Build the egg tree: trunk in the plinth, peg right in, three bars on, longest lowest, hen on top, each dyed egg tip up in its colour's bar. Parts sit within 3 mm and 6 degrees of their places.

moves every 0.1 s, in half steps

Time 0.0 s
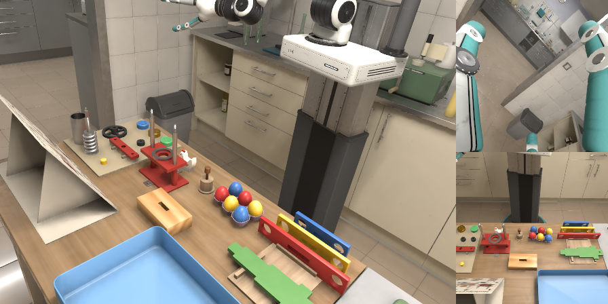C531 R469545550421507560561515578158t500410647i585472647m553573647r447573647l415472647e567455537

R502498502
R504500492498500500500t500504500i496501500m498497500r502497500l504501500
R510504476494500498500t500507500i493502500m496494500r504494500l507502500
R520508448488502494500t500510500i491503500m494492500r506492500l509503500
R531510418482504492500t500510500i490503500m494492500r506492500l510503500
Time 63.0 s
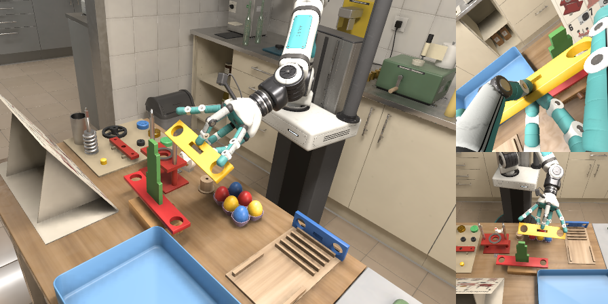C531 R492599418422547458534587536009t500488647i600468640m507510647r493510646l405469642e568525532

R400462523478494522500l504501502
R406476521480494516500
R416490519482496510500t500516490m496486492l504501502
R434506517486498504500
R454514514488498500500
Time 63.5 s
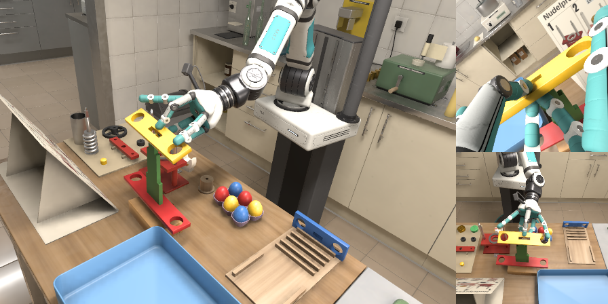C531 R470596422420533449524594523009t500488647i600468640m507510647r493510646l409470644e561525534

R474512510l502501501
R490506506498500498500
R498502502
Rr504489493
hold
R500496504
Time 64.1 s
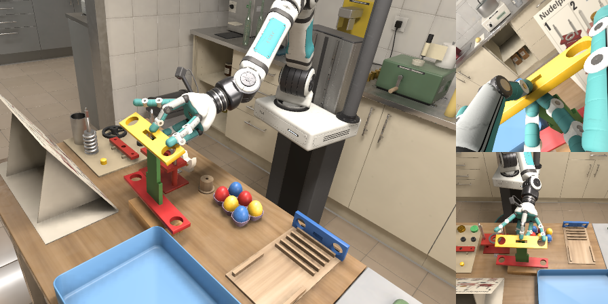C531 R468598423421533448525594521009t500488647i600468640m507510647r493510646l411471645e559526533

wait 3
R502496504r503489494
hold
hold
R500498504
hold
R500500504498502502500
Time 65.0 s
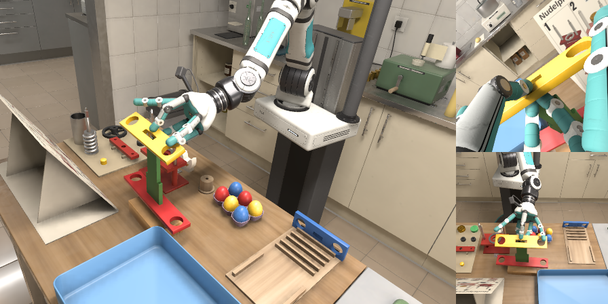C531 R468597423421532449525595521009t500488647i600468640m507510647r493510646l411471645e559526533

R502504506496504506500
R504508506494504508500
R504510504494502506500
R504508504496502504500
R504504506
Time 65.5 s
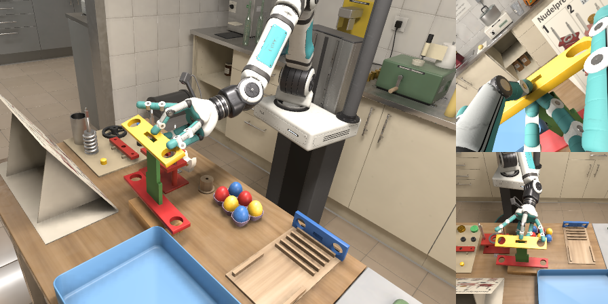C531 R468600424418527450521596517009t500488647i600468640m507510647r493510646l411471645e559527531

R506500508
R506500508498500502500m497486492r502488494
R504502508496500506500
R502506506490500512500
R500508506486502516500
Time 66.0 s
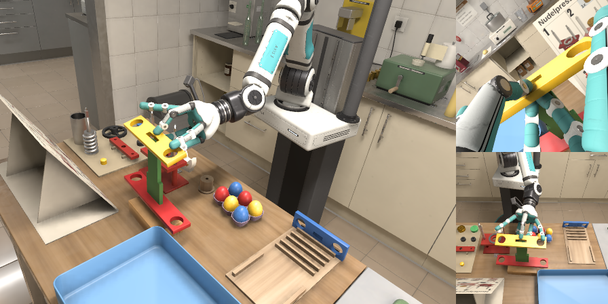C531 R469601425416519449515598512009t500488647i600468640m507510646r493510646l411471645e559527530

R502510504484500518500
R502512502484500520500
R500510502484500520500
R500514502486500516500
R500518504490500512500
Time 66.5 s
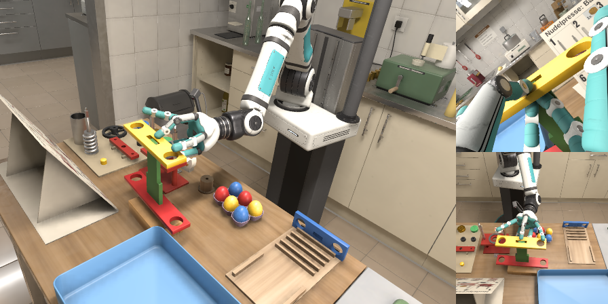C531 R469604425415499448499600499009t500488647i600468640m507510646r493510646l411471645e555532522

R502528504
R502540504498500502500
R500548502
R500554502
R500554504m498485493r503489495
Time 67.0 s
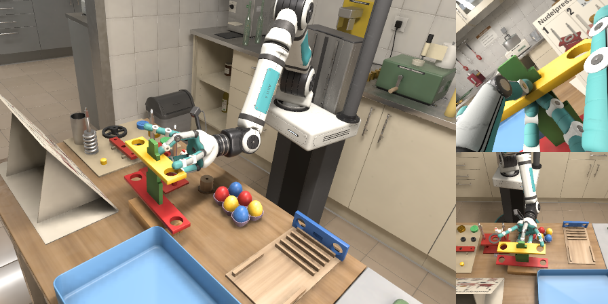C531 R469617425415496448497600498009t500487647i600468640m507510646r492510646l411471645e552538515

R500552504
R500544504
R500534504
R500522504
R500512502
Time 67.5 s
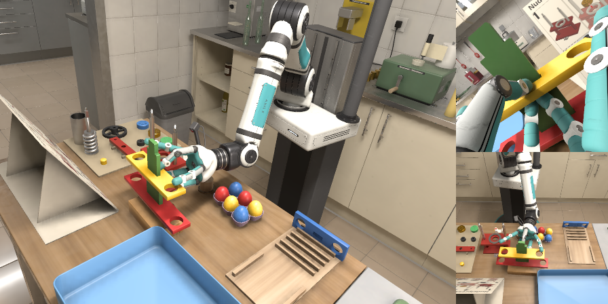C531 R469627425415496448497600497008t500487647i600468640m507509647r492509646l411471645e548544509

R500504502
hold
hold
R500498504t500514492m497491495r502492496
Rt500505498m500496499r501497499
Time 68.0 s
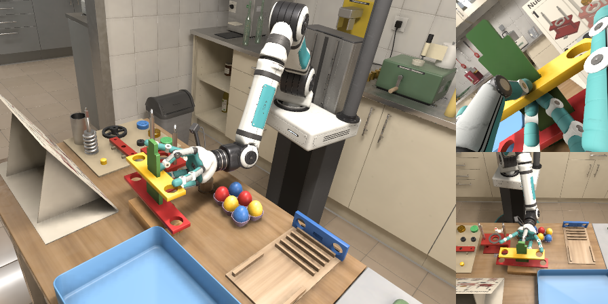C531 R469627425415496448497600497009t500487647i600468640m506510647r492509646l411471645e548545509

Rt500499500m501500500r500501500
Rm501500500
Rt500500499m501501499r499501499
Rt500500499
Rt500498500m502502500r498502500
Rt500493499i504499497m505506500r495506500l492497496
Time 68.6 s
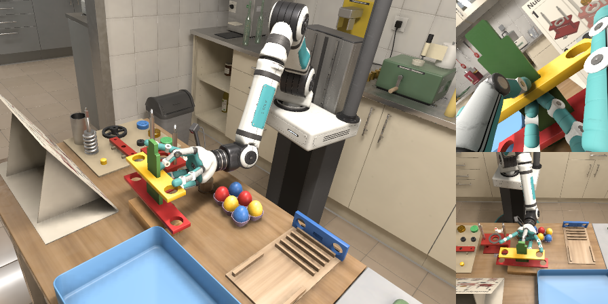C531 R469627425415496448497600498013t500484647i600468640m508512647r491511646l411471645e548545509

Rt500493499i508497493m505506500r494508500l487496492
Rt500496500r496505501l487496492
Ri506498495m502502500r499502501l487496491
Rt500501500i505498496l489496491
R502498504i511497491l491497492
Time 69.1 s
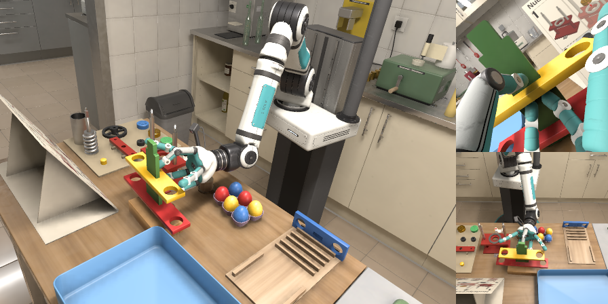C531 R469627425415496448497600498027t500478647i604466637m512517647r487517647l393465635e548545509

R504498506i509497492l494498495
R510498508
R520498512
R530498514500502498500i503499497
R546498512506504494500
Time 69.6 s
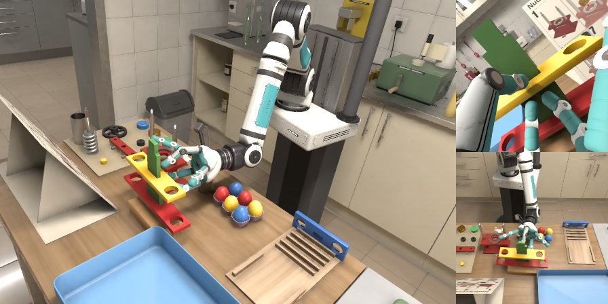C531 R473628427415497448498600498026t500479646i611464631m513517646r487517647l387463629e550543509

R560498505512508490500
R578498493520510482500
R590502485526514476500
R598504483528514470500
R600506481530512466500
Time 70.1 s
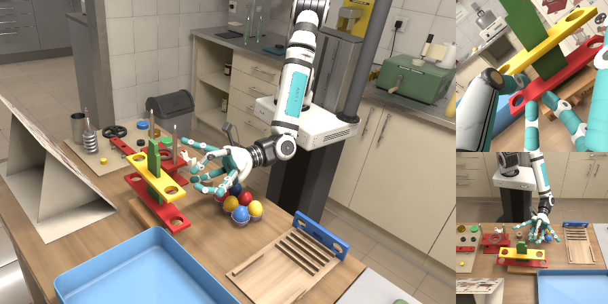C531 R492629425411518457513598513026t500479646i611464631m513517647r487517647l387463629e564536513

R600504481528510464500
R600504481526508464500
R600506481526506462500
R598506483526506462500
R598508483526504460500
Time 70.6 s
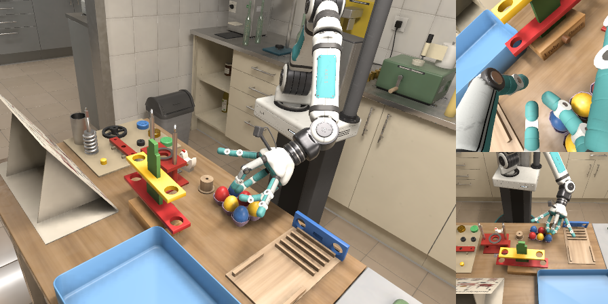C531 R519632419421555472545583534026t500479646i611464631m513517647r487517647l387463629e574533516

R600508483526502458500
R604508483528500454500
R606510483530496452500
R610512483532492448500
R610514481532486446500
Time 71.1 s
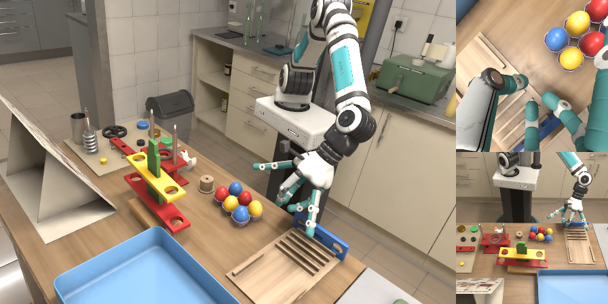C531 R551636414455589492573542553026t500479646i611464631m513517647r487517647l387463629e578536511

R604516481530482446500
R592518485526482450500
R566518491520486462500
R538514496512490476500
R514508502506496488500
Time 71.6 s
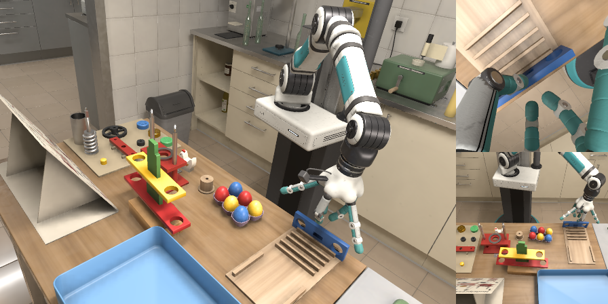C531 R574641409491599507573502569026t500479646i611464631m513517647r487517647l387463629e578545502

R502502504
R498498504500500498500
hold
hold
hold
hold
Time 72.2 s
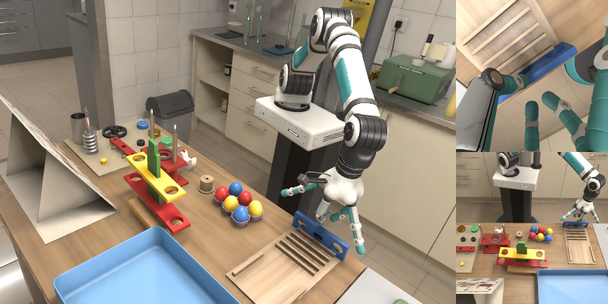C531 R574641410493599507572500569026t500479646i611464631m513517647r487517647l387463629e578545502

R500504502500502500500
R500514502
R498524502500504500500
R498532504
R498532504
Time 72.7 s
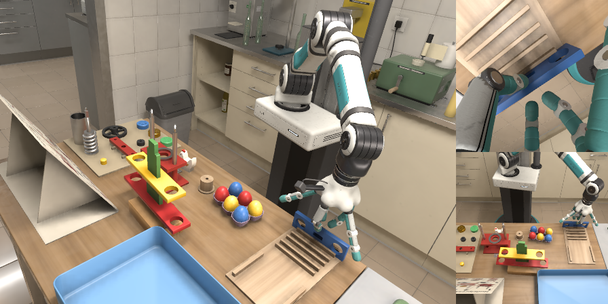C531 R574647410493599508574500567026t500479646i611464631m513517647r487517647l387463629e577547500

R498528502498502502500
R500520502
R502512504500500500500t500501500i502500498m499499500r501499500
Rt500505500m497496500r503496500
hold
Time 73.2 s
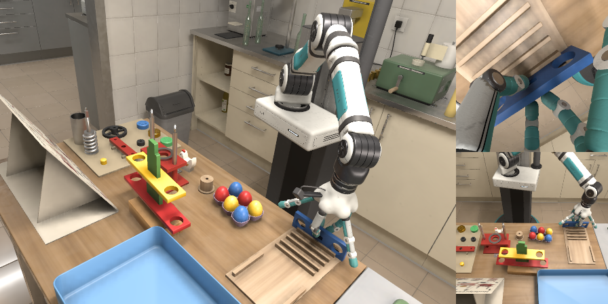C531 R574652410493599508574500567022t500482647i611464631m511515647r489515647l387463629e578548499

Rt500505500i502499498m497496500r503496500
Rt500505500m497496500r503496500
Rt500505500m497496500r503496500
Rt500505500m497496500r504495500
Rt500503498m498498498r502497498
